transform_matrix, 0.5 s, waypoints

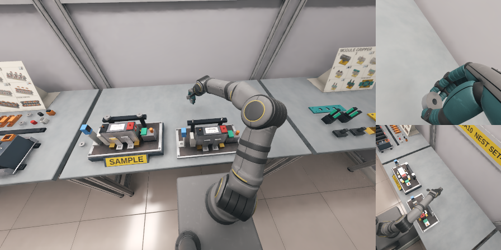R 606 66 98, 1 0 -100, 96 26 1, 22, tips 13 21 104, 19 56 106, 3 55 105. Base. Head -6 53. Camera 14 151 632, 60 -6 -80, -10 -100 0
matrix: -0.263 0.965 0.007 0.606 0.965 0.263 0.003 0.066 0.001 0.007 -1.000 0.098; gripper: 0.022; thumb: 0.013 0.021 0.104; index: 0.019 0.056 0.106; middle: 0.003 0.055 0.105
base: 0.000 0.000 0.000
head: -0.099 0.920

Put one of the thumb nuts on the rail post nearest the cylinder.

matrix: -0.556 0.831 0.005 0.500 0.831 0.556 0.001 -0.023 -0.002 0.005 -1.000 0.137; gripper: 0.007; thumb: 0.016 0.039 0.099; index: 0.016 0.042 0.102; middle: 0.004 0.050 0.103
